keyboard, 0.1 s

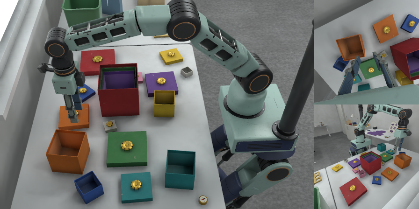R -277 865 826, 1 100 1, 7 -1 100, 48. Base. Camera 1857, 0 71 70, 100 0 0

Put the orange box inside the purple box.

> a9 f3 s16 e1
